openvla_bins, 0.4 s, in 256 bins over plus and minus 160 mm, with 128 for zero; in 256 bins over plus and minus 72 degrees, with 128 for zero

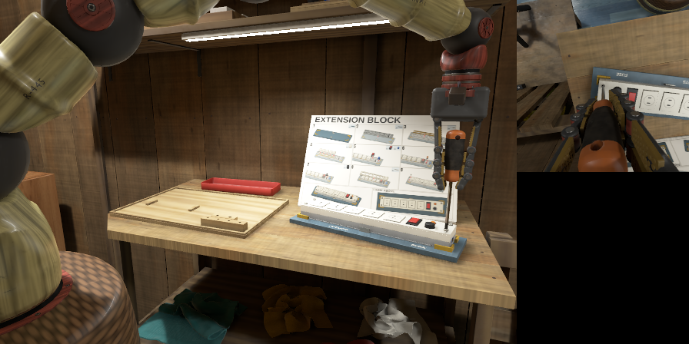R 385 15 696, 3 98 22, -87 -8 48, 27. Base. Camera 1130, -2 -98 -21

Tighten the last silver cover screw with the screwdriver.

129 129 125 130 215 147 0 128 128 128
